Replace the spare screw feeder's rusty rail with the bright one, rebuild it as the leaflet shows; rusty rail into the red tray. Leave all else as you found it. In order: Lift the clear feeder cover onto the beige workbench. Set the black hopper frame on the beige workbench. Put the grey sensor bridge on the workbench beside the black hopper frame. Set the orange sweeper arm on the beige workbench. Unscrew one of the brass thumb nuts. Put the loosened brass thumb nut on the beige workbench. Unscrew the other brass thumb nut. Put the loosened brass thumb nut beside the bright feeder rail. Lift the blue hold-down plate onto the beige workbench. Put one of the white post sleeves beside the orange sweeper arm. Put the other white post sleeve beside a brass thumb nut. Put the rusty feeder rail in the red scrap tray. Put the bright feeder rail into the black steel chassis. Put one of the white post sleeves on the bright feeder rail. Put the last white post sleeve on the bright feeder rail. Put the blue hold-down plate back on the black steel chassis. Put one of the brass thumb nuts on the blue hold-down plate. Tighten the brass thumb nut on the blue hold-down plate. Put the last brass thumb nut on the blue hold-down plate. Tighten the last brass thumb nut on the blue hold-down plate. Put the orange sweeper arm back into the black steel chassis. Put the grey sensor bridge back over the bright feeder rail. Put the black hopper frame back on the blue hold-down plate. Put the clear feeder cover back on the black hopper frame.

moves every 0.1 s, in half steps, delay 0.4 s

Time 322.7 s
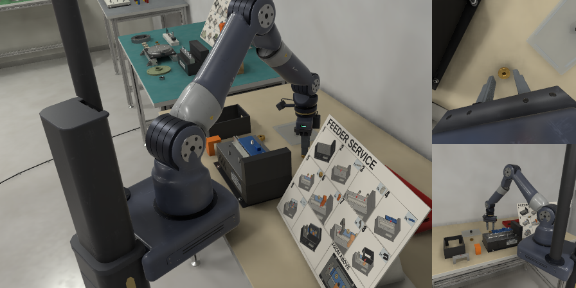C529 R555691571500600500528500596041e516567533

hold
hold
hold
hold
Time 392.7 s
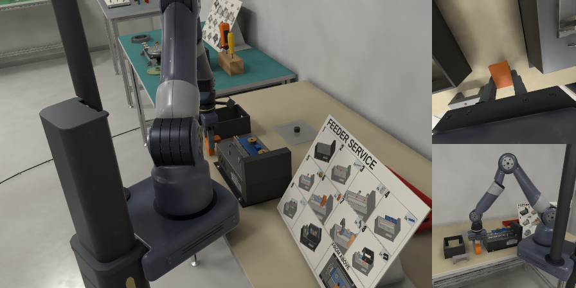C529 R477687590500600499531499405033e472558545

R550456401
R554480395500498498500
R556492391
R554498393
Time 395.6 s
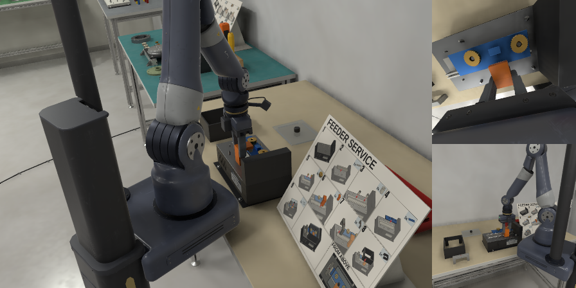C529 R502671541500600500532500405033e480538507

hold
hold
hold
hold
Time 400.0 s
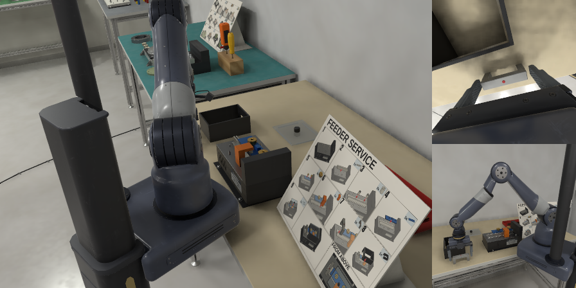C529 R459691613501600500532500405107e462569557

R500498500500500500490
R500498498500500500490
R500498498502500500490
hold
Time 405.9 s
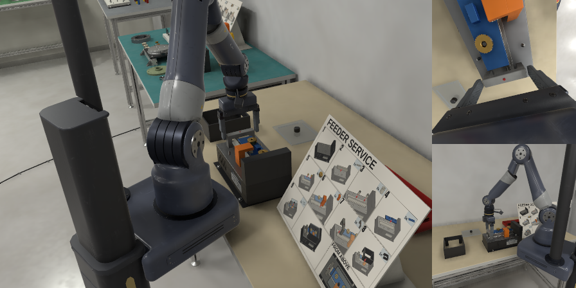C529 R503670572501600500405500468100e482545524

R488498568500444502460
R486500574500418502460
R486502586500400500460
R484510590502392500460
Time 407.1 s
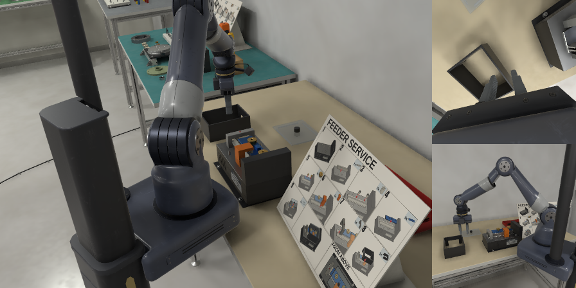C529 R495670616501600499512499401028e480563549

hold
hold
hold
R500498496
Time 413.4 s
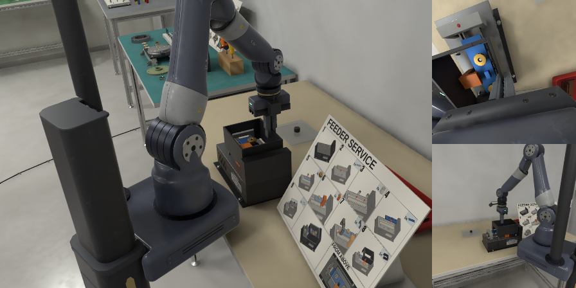C529 R525662549500600500595500532005e488540508

R498508498
R498508498
R500508498
R500508498
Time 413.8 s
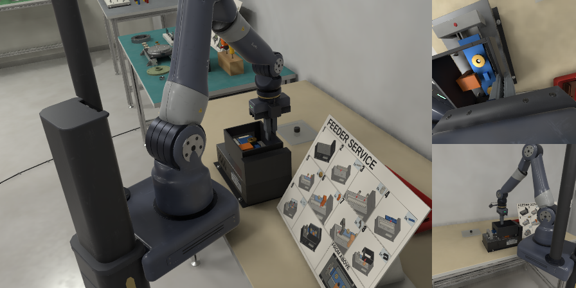C529 R525665549500600500595500532005e489541510

R500508498
R500508498
R500508498
R498506498
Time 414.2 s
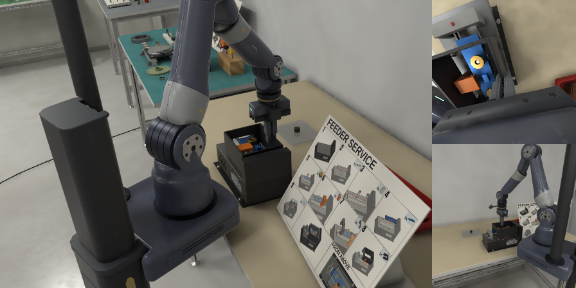C529 R525667549500600500595500532005e490542511

hold
hold
R498502498500500500510
R500498498500500500509
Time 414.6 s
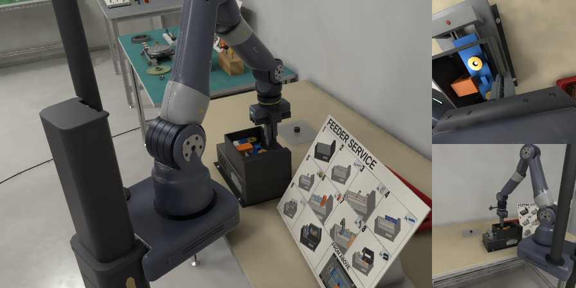C529 R525669549500600500595500532005e492542512

R500496500
R500492500
R500474498
R500452500500500500524
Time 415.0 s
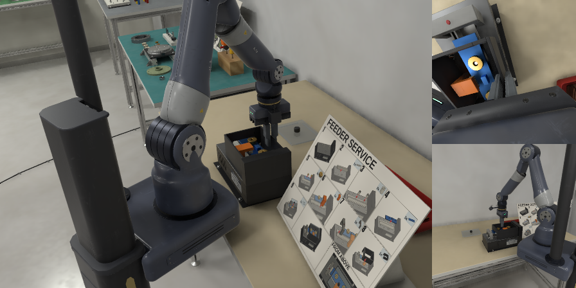C529 R525669549500600500595500532014e491542512

R502442506
R508448520
R523462551
R538478583
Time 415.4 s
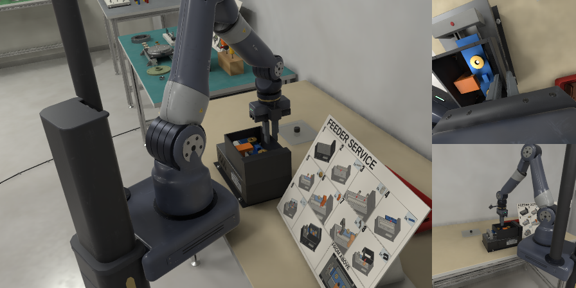C529 R525665549500600500595500532014e490542511

R548494603
R551500611
R551508611
R551514611
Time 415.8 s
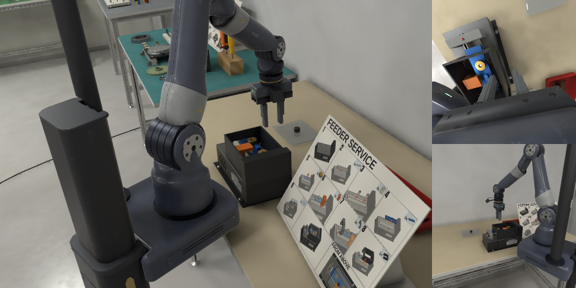C529 R529655557500600500595500532038e487540509

R551526611
R549538609
R544556597
R540574585
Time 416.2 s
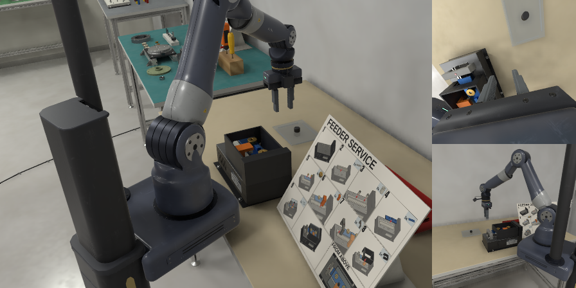C529 R540656582500600499595501532038e496549524

R532592565
R519596542
R508576518
R504552504
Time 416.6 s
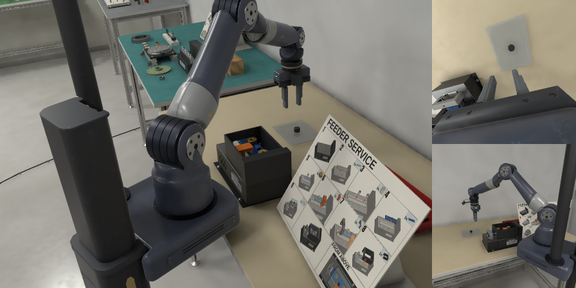C529 R550666605500600499595501532038e506567541

R502526500
R500508498
hold
hold
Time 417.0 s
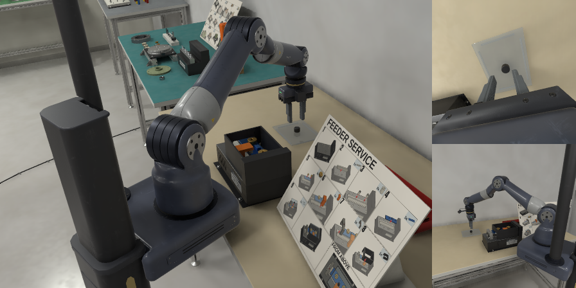C529 R554684614500600499595501532038e512585552

R504514498
R506528500500498500500
R504530500
R502524498
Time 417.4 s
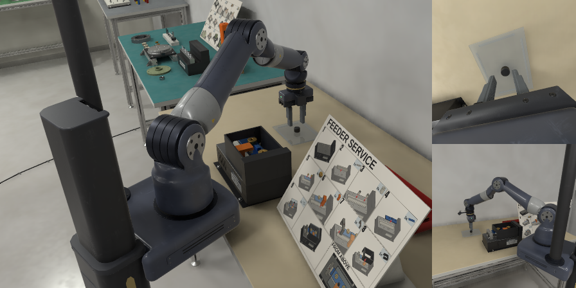C529 R554686614500600500595500532038e512587553

R500518496
R500508498502500500462
hold
R500498498
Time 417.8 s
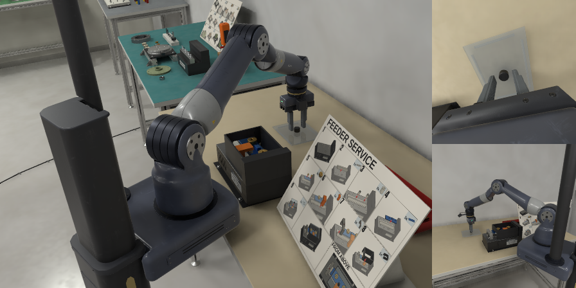C529 R555692614500600499595500532038e514591554

hold
hold
hold
hold
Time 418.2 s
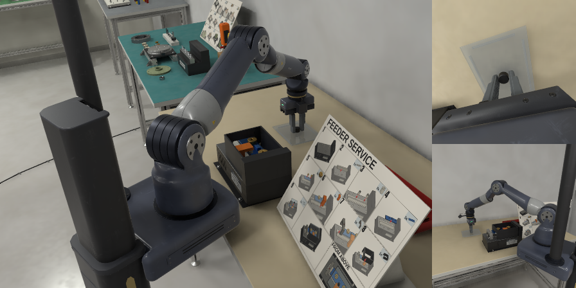C529 R555694614500600500595500532022e514592554

hold
R498476496
R498450496
R496420492
R492400484
R481390468
R471394453
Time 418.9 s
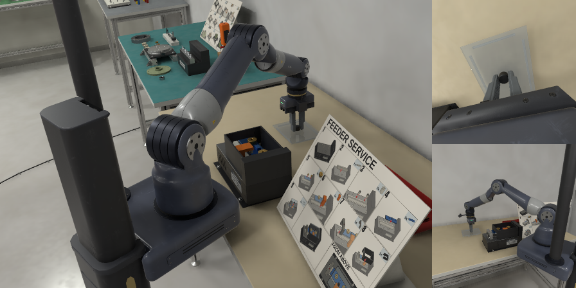C529 R555691614500600500595500532021e514591554

R461410437
R454426423
R446446411
R440462403
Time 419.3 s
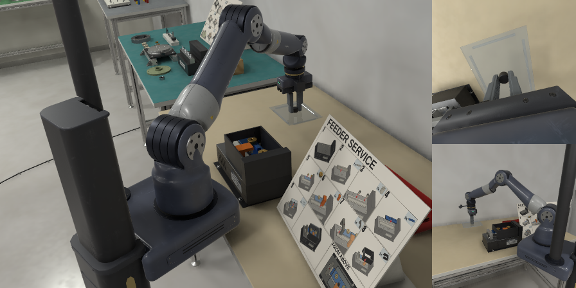C529 R552670609500600501595500532021e510577548

R438478401498502500500
R438490397
R438496397
R438498397
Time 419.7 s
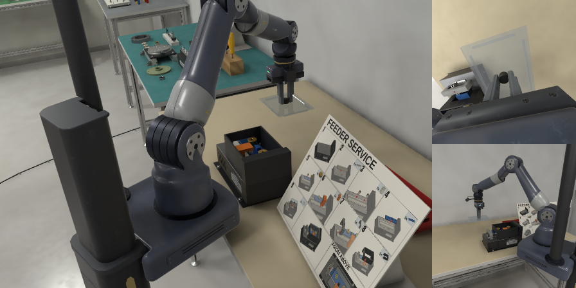C529 R541655592500600501595500532021e500557533

R436498399
R440500403
R448502413
R456502429
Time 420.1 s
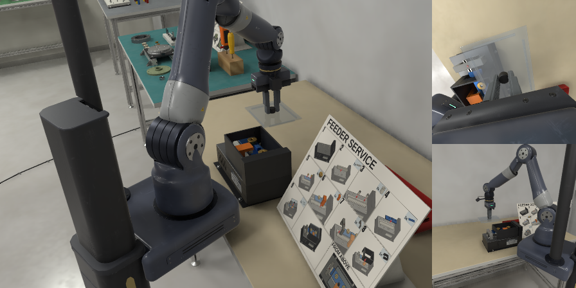C529 R527653570501600500595499532021e490544518

R469504451
R481504468
R490502482
hold
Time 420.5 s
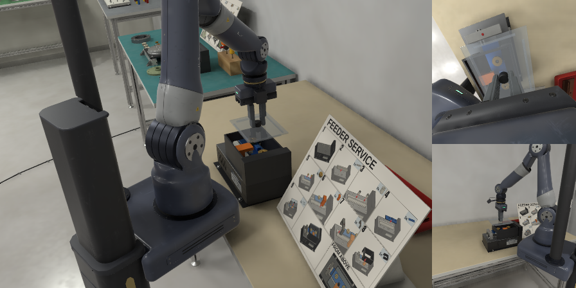C529 R515654550500600500595499532021e479537503

hold
hold
hold
hold
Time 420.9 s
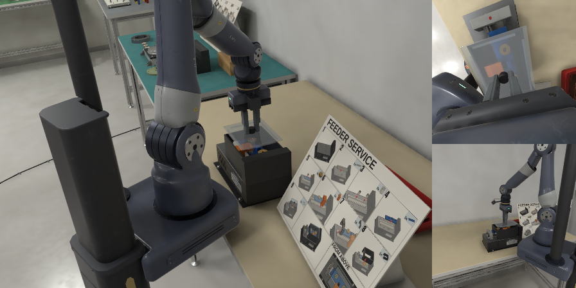C529 R511655544500600500595500532021e475536497

R502500500
hold
R500500500
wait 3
R502502500
R502506500500498500500
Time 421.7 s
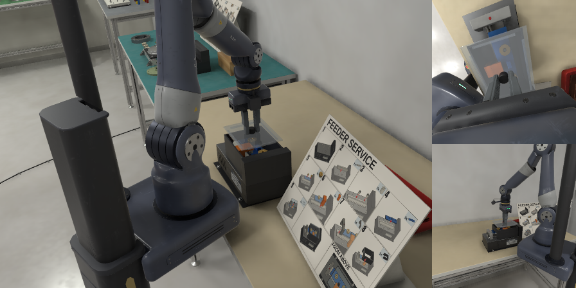C529 R511655544500600500595500532021e476536498

R500508498
R500508498
R500508498
R500508498
R500508498
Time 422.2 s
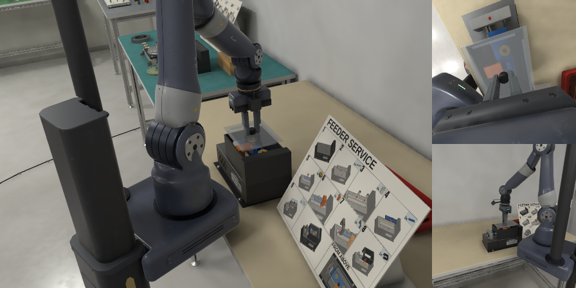C529 R511656544500600500595500532021e476536499

R500510500
R500510500
R500508498
R500508498
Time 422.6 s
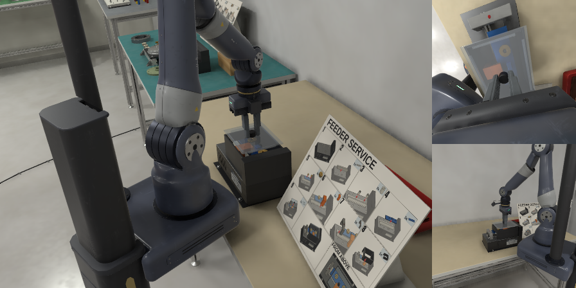C529 R511658544500600500595500533021e477536500

R500510500
hold
hold
R502504500502500500510
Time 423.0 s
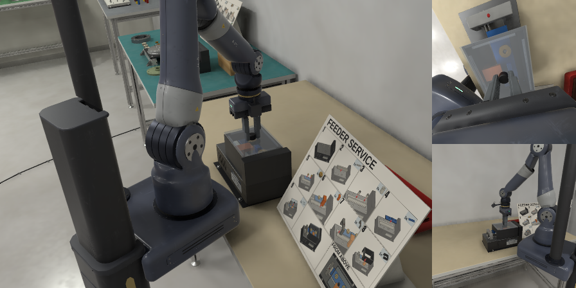C529 R511660544500600500595500532021e478537501

R502500500502500500509
hold
R500494498
R498476498
R498454498500500500503
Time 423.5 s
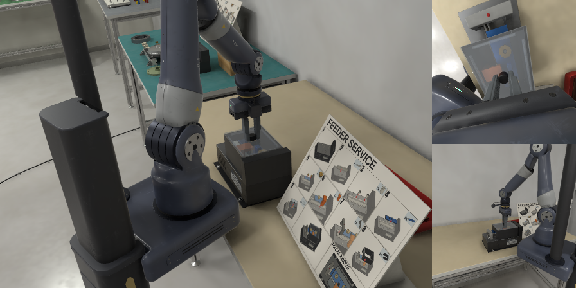C529 R511661544500600500595500533024e479537502

R498432496
R496418492500500500509
R492410488
R488410482500500500512
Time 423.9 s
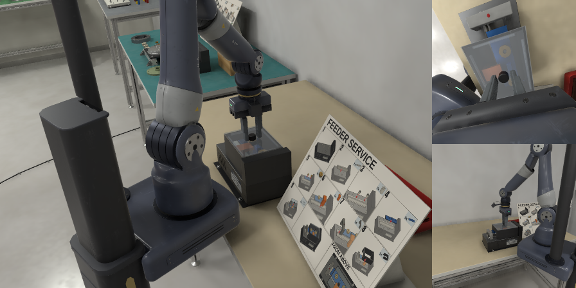C529 R511659544500600500595500533030e478536500

R481416476
R479424472498500502512
R479442472
R483464476
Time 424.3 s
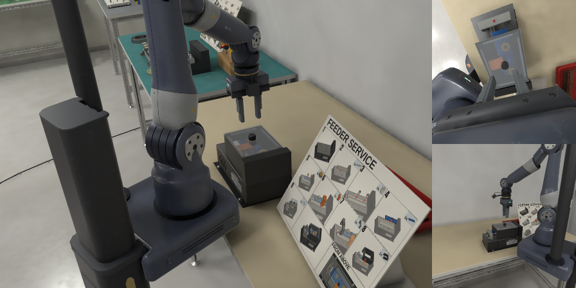C529 R510642543501600500595499533040e468534488

R492482486500500500500
R498494496
hold
hold
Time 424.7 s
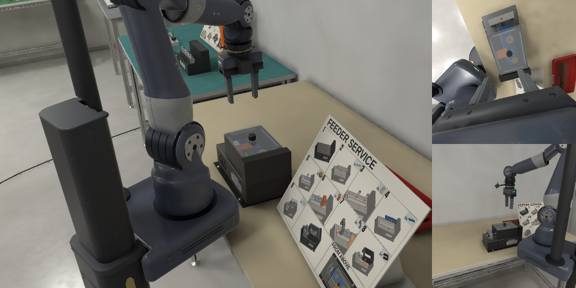C529 R506625537500600500595500533060e458535476

hold
hold
hold
hold
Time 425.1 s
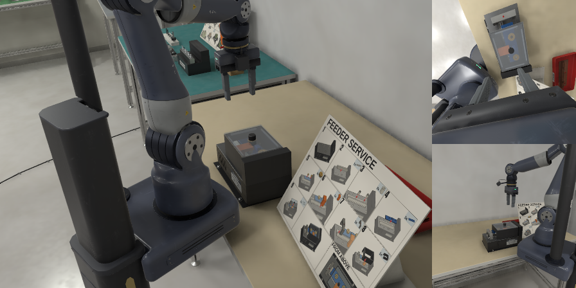C529 R505623536500600500595500533060e456535473

hold
hold
hold
hold
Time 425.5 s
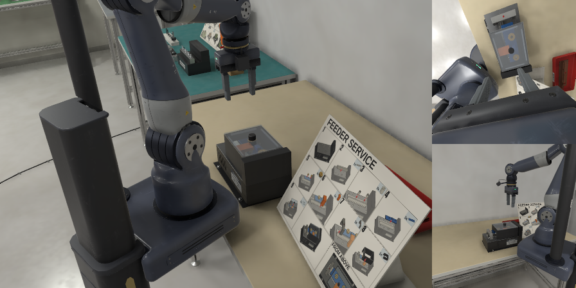C529 R505623536500600500595500533060e456535474

hold
hold
hold
hold
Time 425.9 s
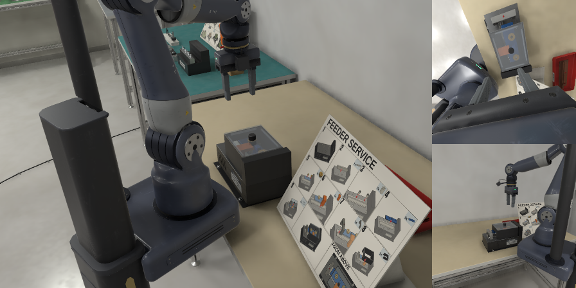C529 R505623536500600500595500533060e456535474

done
